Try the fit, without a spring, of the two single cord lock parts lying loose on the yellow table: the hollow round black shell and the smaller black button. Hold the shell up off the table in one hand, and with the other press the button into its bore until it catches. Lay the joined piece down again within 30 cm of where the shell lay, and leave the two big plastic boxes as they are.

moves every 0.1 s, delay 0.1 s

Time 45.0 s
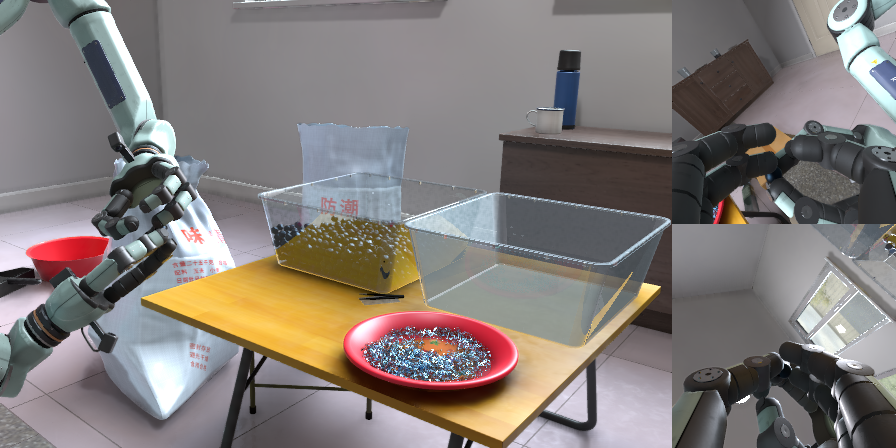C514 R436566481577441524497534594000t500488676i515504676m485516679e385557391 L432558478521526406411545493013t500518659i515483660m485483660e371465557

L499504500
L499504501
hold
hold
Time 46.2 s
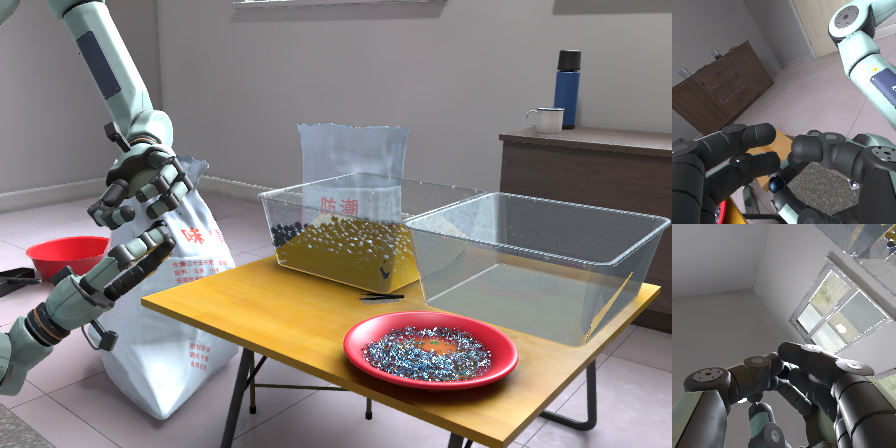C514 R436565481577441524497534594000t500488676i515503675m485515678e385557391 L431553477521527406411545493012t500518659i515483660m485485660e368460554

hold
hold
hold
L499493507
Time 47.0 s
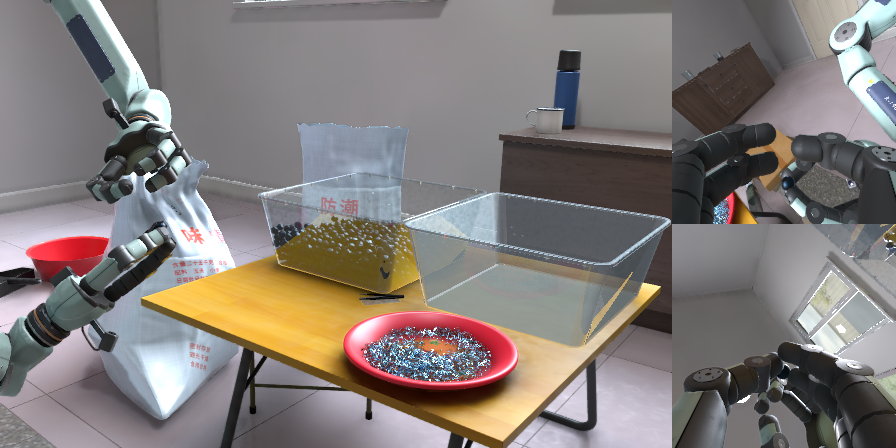C514 R436566481577441524497534594000t500488676i515503675m485515678e385557391 L429544484521527406411545493013t500518659i515483660m485483660e362456553

R501501503490501498500 L489480546500493506500
R502501505484502497500 L488488550500489509500
R502502507478502497500 L488494551500487512500
R502502508475502497500 L487497551500486513500
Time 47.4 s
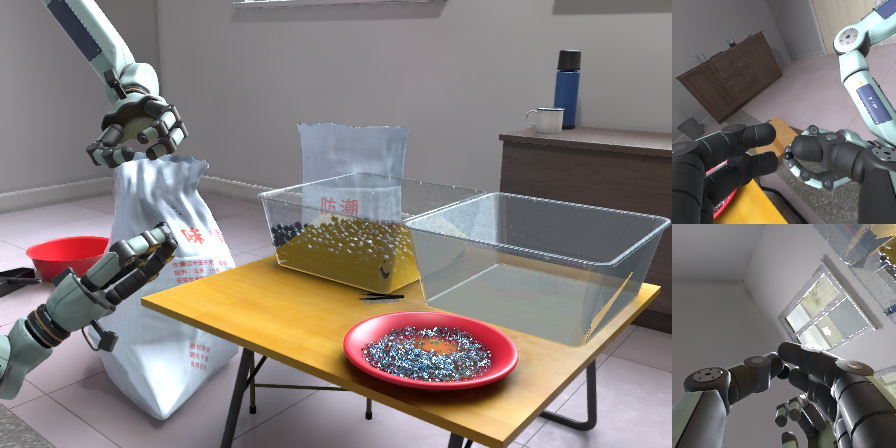C514 R436566483576444533500551586000t500488676i515503675m485515678e386553390 L425537504530530409408535482013t500518659i515483660m485483660e351448551

R502502509474502496500 L488498552501486512500
R502501510474502496500 L488498552501486512500
R502501510473502496500 L488497551501486513500
R502501509473502496500 L487497551501486513500
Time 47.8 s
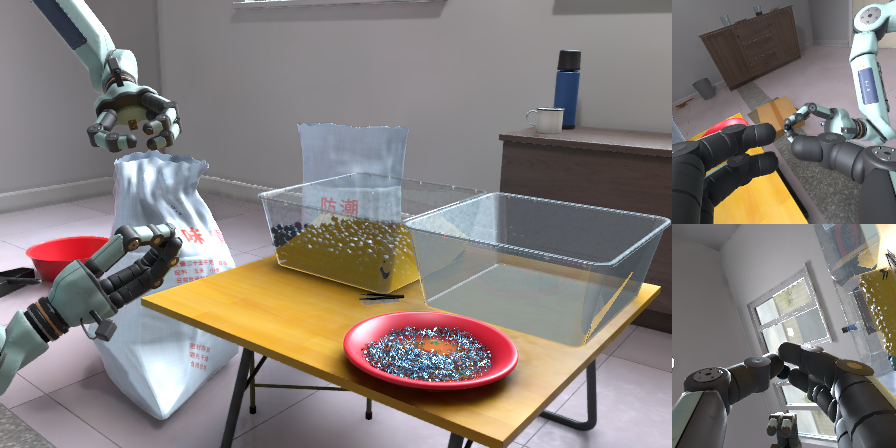C514 R437567487574455550506579562000t500488676i515503675m485515678e388540388 L420536526542538417409518463013t500518659i515483660m485483660e343444549

R502501509473502496500 L488497550501486512500
R502501510473502496500 L490498544501487511500
R502501510474502496500 L492498537501490509500
R502501510474502496500 L494498526501493507500
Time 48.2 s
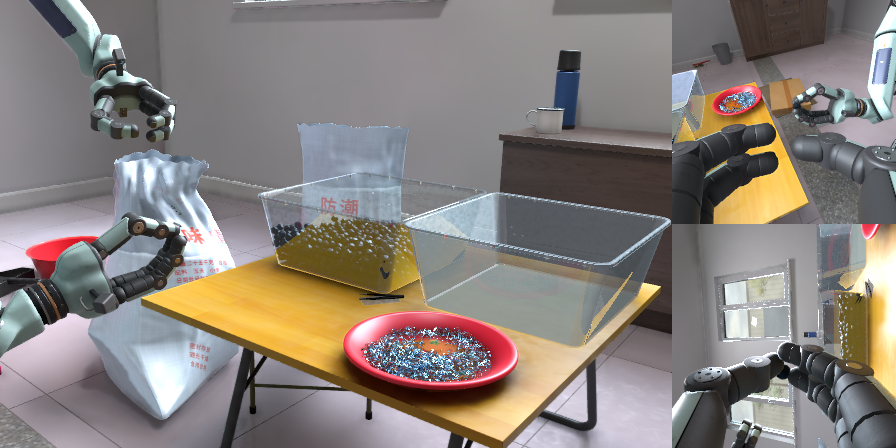C514 R438568492574473562513596526000t500488676i515503675m485515678e389523389 L415535546550547427416504446013t500518659i515483660m485483660e339442547

R502502511473501496500 L496499517500495504500
R502503512474500493500 L498499509500497502500
R503505514475498491500
R503507515476496490500
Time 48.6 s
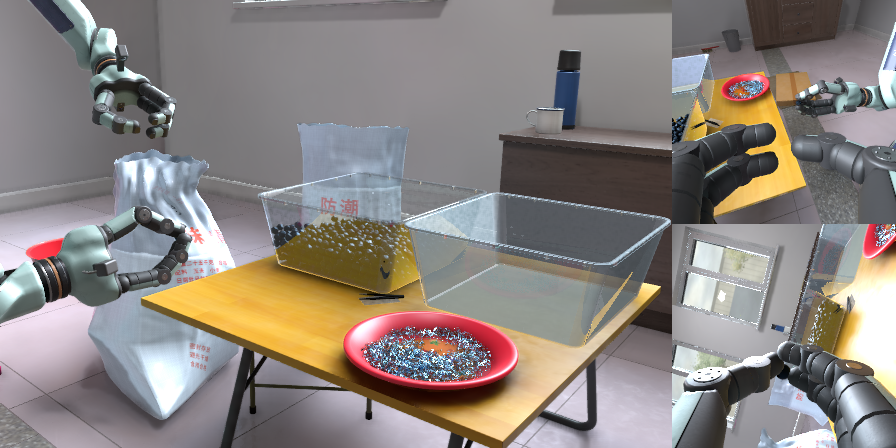C514 R439570497573491568522597489000t500488676i515503675m485515678e387507395 L414534553552550430420499440013t500518659i515483660m485483660e338442547

R503506516477494489500 L500500499
R503508516477493488500
R504508516477493487500
R504508516477493487500
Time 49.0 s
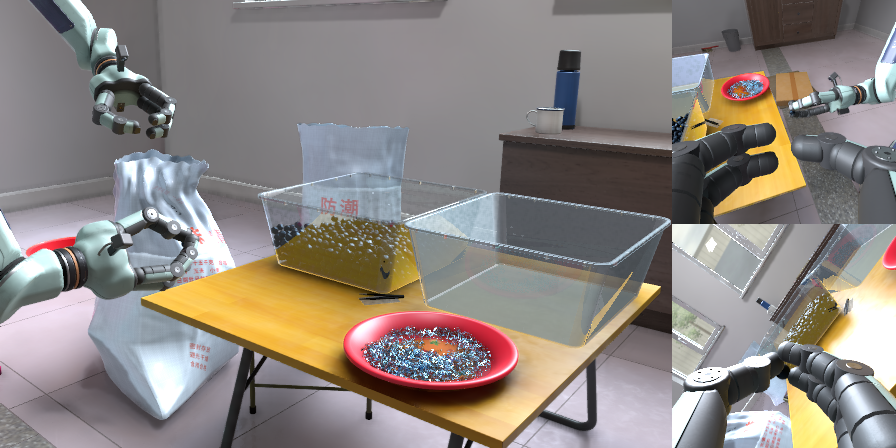C514 R441574505565505576543580458000t500488676i515503675m485515678e383497405 L414534553551550430420500440013t500518659i515483660m485483660e338442547

R503507516477493488500
R503507516477494488500
R503508517477494488500
R503507517477493488500
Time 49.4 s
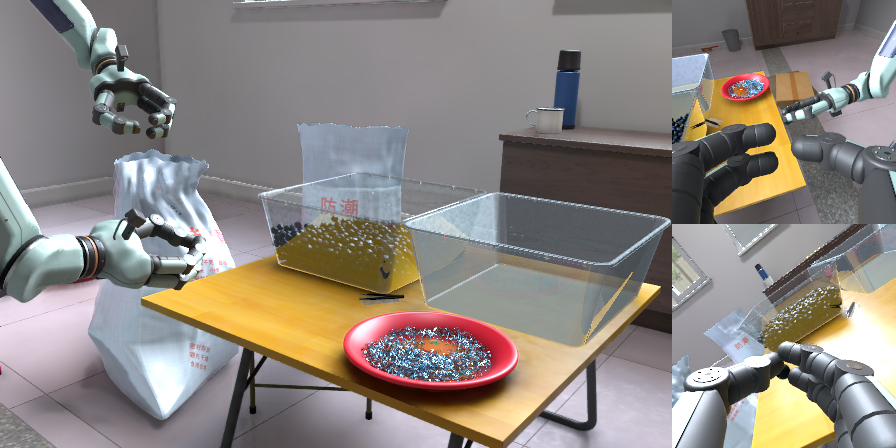C514 R442578511560517578558557442000t500488676i515503675m485515678e379491413 L414534553551550430420500440013t500518659i515483660m485483660e338442547

R503507517477493488500
R503507517477494487500
R503508517477494487500
R502508517477494488500
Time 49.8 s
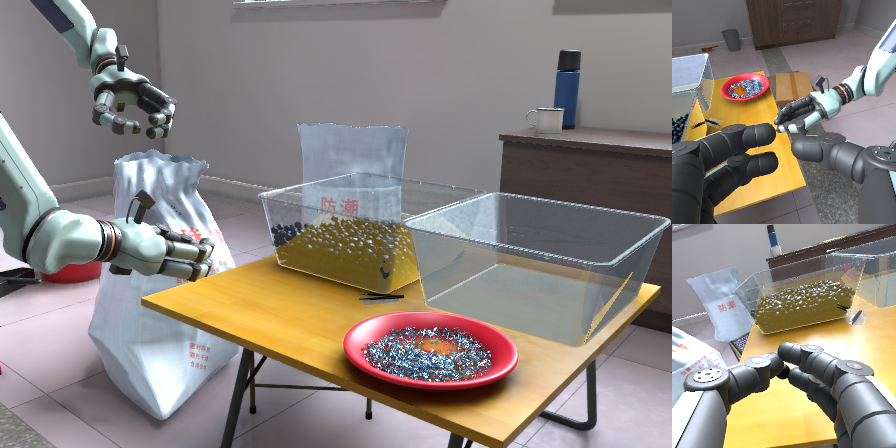C514 R443581518557532576572524435000t500488676i515503675m485515678e373486425 L414534553551550430420500440013t500518659i515483660m485483660e338442547

R502508517477494488500
R502508518477494487500t500506498i500498500m500485494
R503509518477494487500
R503511518477494487500e469506545
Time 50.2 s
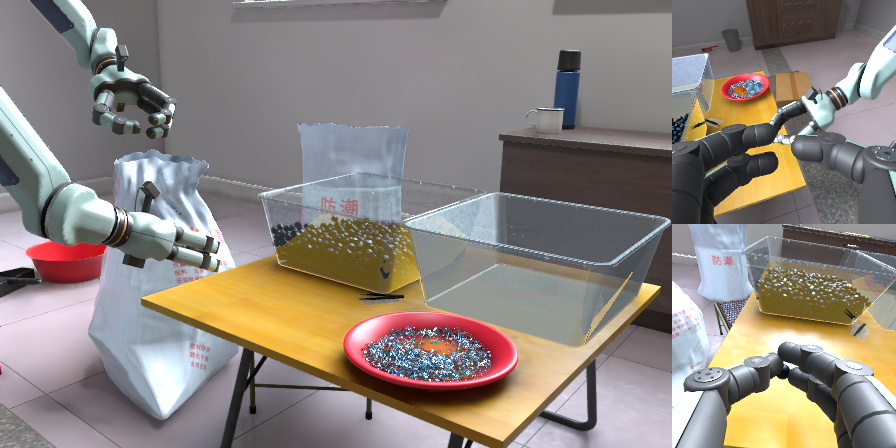C514 R445586526557547567580485442000t500488676i515502675m485514678e361484444 L414534553551550430420500440013t500518659i515483660m485483660e338442547

R502515516478494488500e465513549
R501524511485496492500t500508497i500498499e470523545
R501531506492499496500e478530536
R500529501497500498500
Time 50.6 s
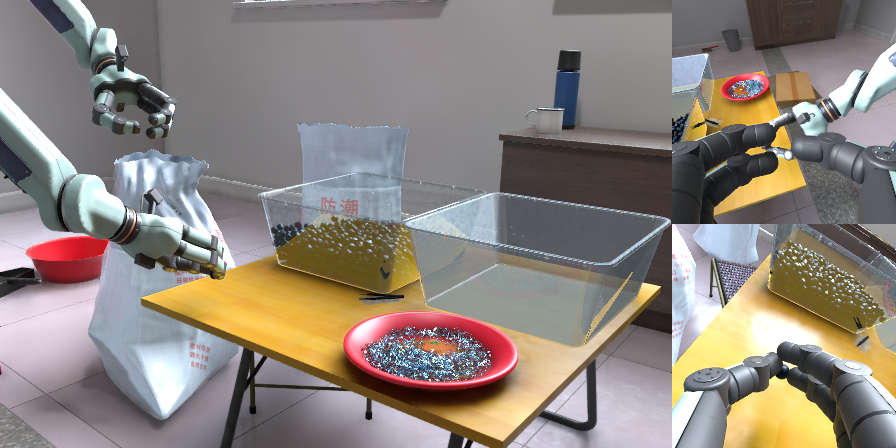C514 R445595531559555559580463454000t500487677i515502675m485514678e351492461 L414535553551550430420500440013t500518659i515483660m485483660e338442547

R499520501
R500511499
hold
hold
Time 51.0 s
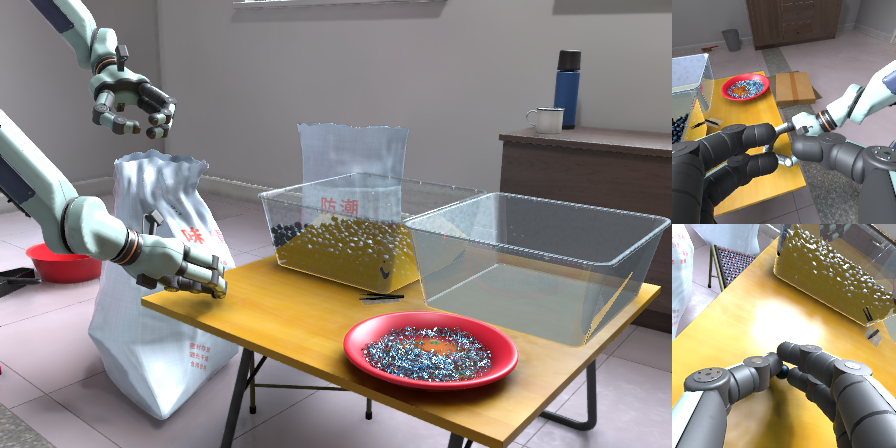C514 R445601531560554559580462454000t500487677i515502675m485514678e350497464 L414534553551550430420500440013t500518659i515483660m485483660e338442547

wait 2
R500502500
R500504500
R500504500
R500503500
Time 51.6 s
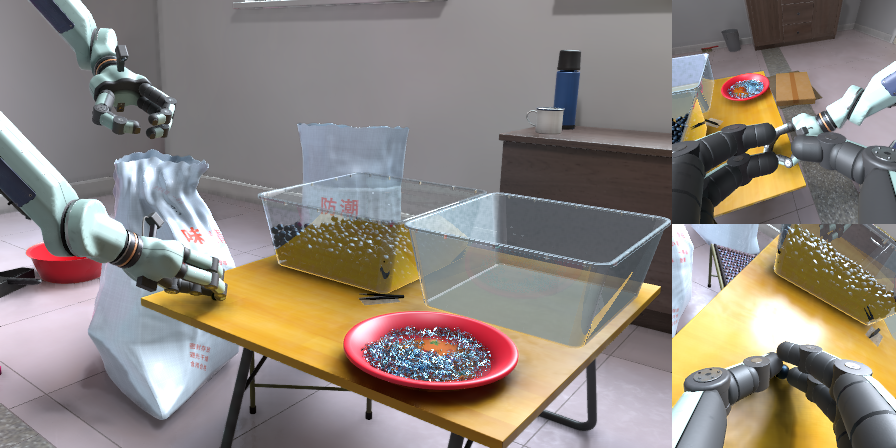C514 R445602531560554559580462454000t500487677i515502675m485514678e350498464 L414535553551550430420500440013t500518659i515483660m485483660e338442547

R500503500
R500503500
R500500500
hold
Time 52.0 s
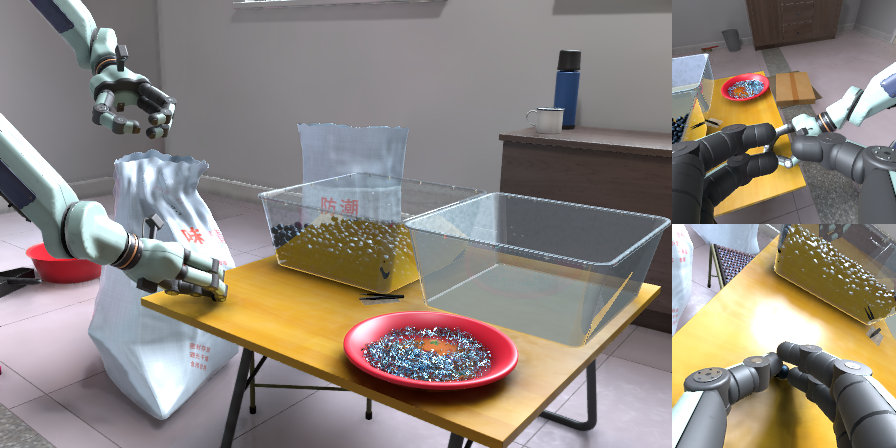C514 R445602531560554559580462454000t500487677i515502675m485514678e350499465 L414534553551550430420500440013t500518659i515483660m485483660e338442547

hold
hold
hold
hold
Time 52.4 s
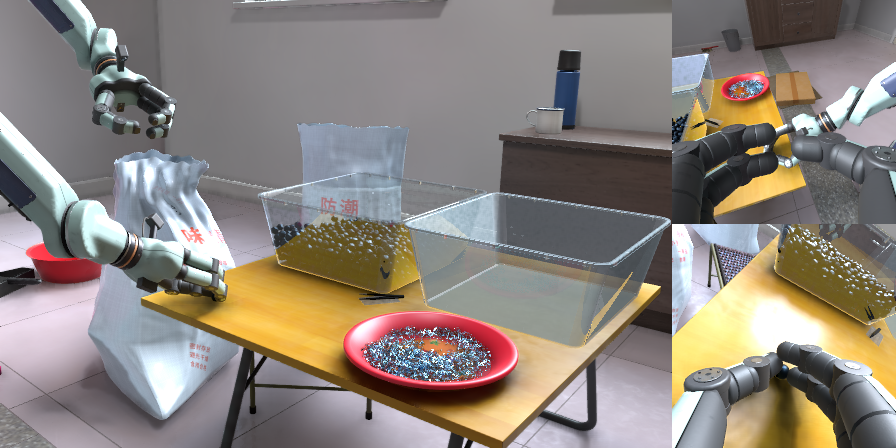C514 R445602531560554559580462454000t500487677i515502675m485514678e350499465 L414534553551550430420500440013t500518659i515483660m485483660e338442547

hold
Rt500504499i500499500m500494498
Rt500499500i500501500m500500501
Rm500501500
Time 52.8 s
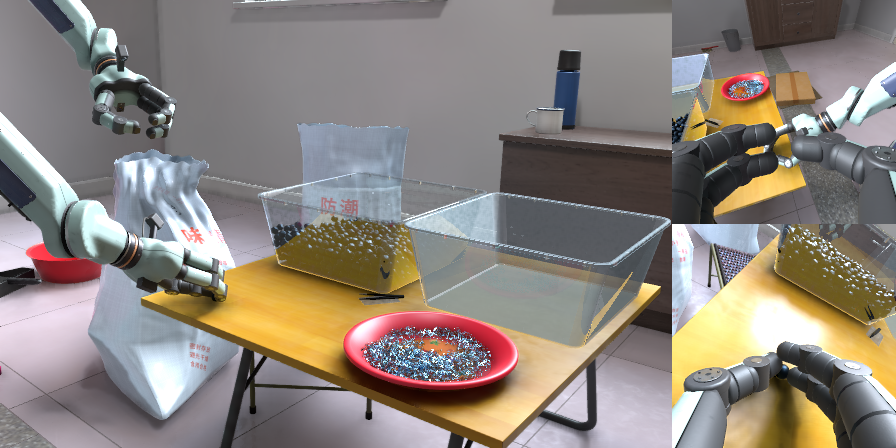C514 R445602531560554559580462454000t500487677i515502675m485514678e350499465 L414534553551550430420500440013t500518659i515483660m485483660e338442547

hold
Rt500499500i500502500m500500499
R500500500t500498500i500502500m500501499
Rt500494500i500507501m500505500
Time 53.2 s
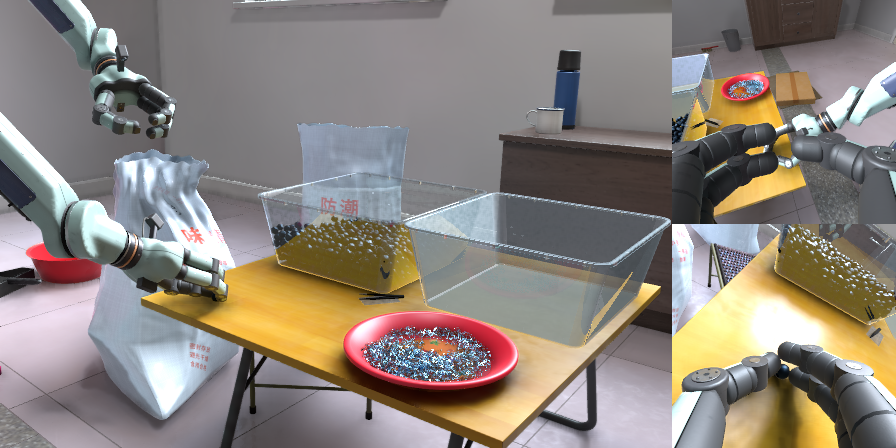C514 R445602531560554559580462454002t500485677i515503675m485516678e350499465 L414534553551550430420500440013t500518659i515483660m485483660e338442547

Ri500512502m500506500
Rt500497500i500512502m500503500
Rm500500499
Rt500499500i500505501m500498500
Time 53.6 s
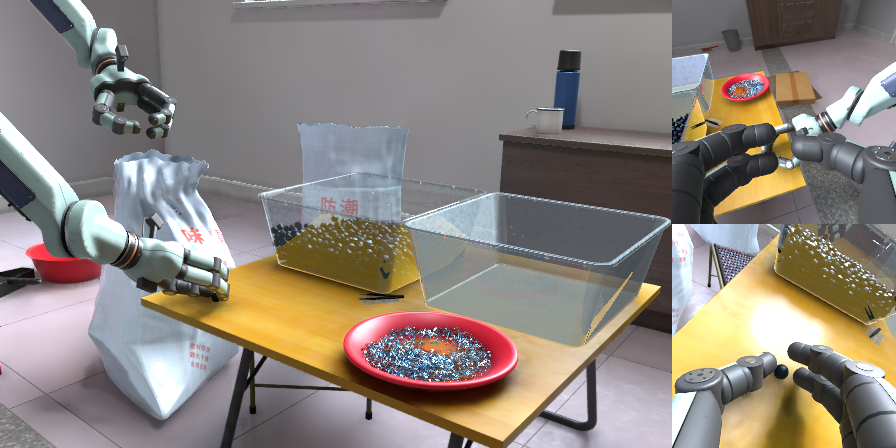C514 R445602531560554559580462454014t500481677i515514677m485521678e350499465 L414534553551550430420500440013t500518659i515483660m485483660e338442547

Rm500497500
hold
hold
R500491500t500496500i500503500m500502500
R499481499t500492500i500507500m500506500
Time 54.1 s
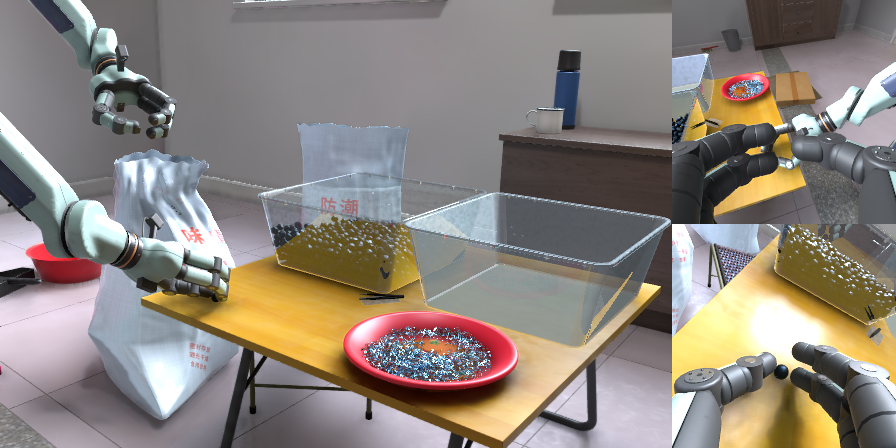C514 R445602531560554559580462454015t500480676i515517678m485518678e350499465 L414534553551550430420500440013t500518659i515483660m485483660e338442547

R496468496t500492500i500508500m500507500
R491463491t500496500m500506500
R486458487
R483459483e485456484
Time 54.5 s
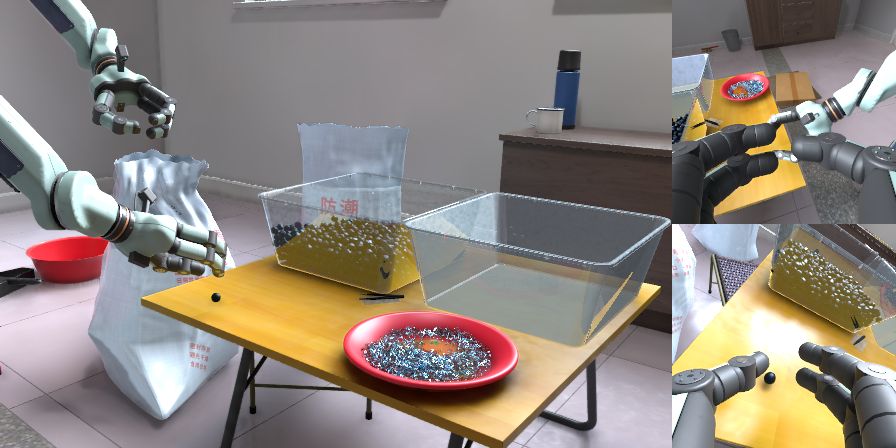C514 R442586527560554559580462454030t500473677i515525678m485525678e345484461 L414534553551550430420500441013t500518659i515483660m485483660e338442547

R483463484e487460482
R486470486e488468485
R490479490
R494486493
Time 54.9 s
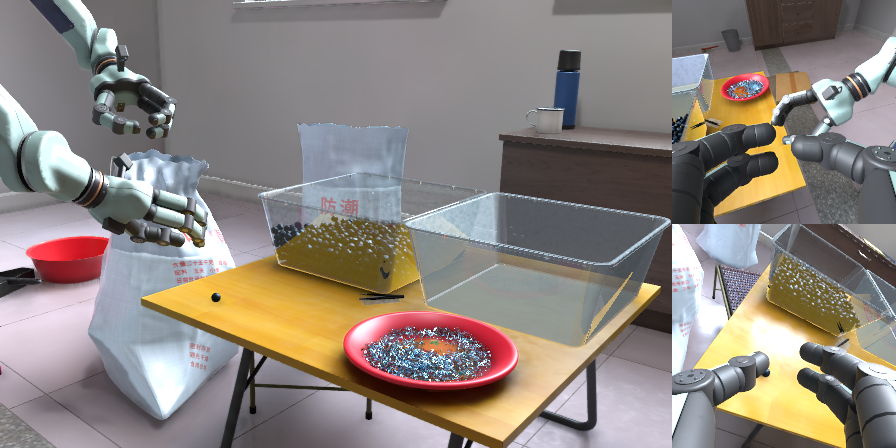C514 R436573521560554559580462454030t500473677i515526678m485526678e340470455 L414534553551550430420500441013t500518659i515483660m485483660e338442548

R497493497
hold
hold
R500500500
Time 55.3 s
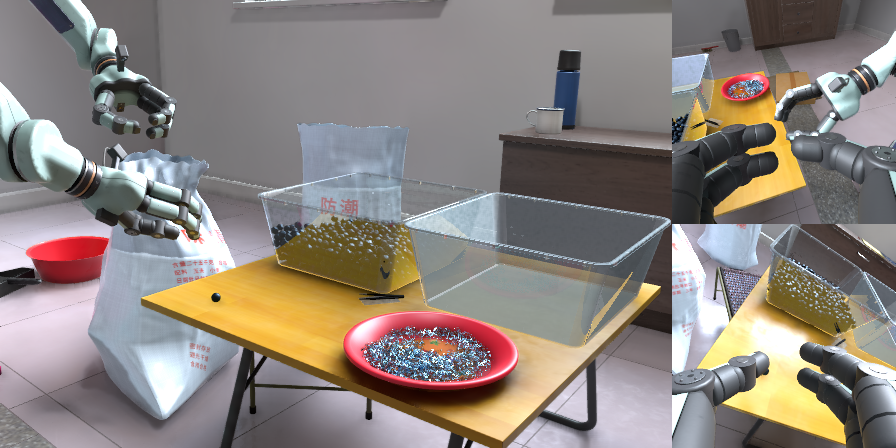C514 R435572521560554559580462454030t500473677i515526678m485526678e339468454 L414534553551550430420500440013t500518659i515483660m485483660e338442548

hold
hold
hold
hold
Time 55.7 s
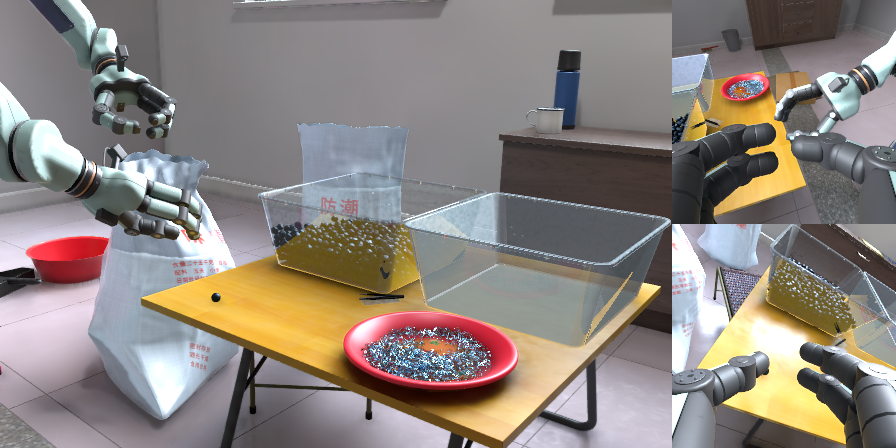C514 R435572521560554559580462454030t500473677i515526678m485526678e339468454 L414534553551550430420500440013t500518659i515483660m485483660e338442547

hold
hold
hold
hold
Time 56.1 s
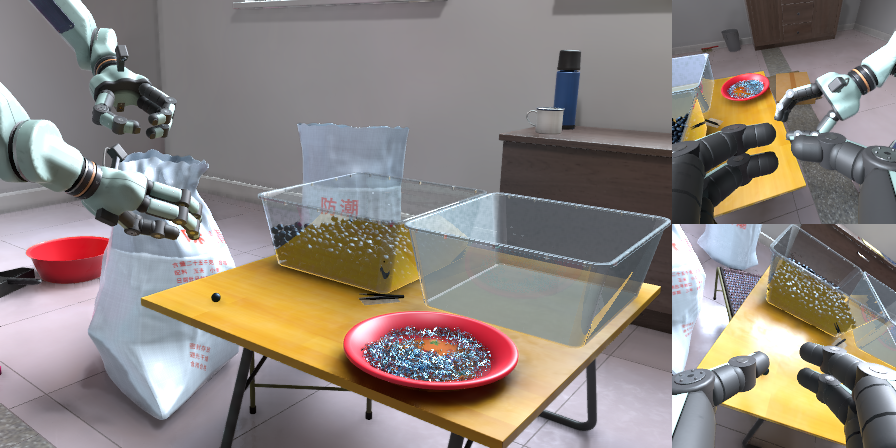C514 R435572521560554559580462454030t500473677i515526678m485526678e339468454 L414534553551550430420500440013t500518659i515483660m485483660e338442547

done
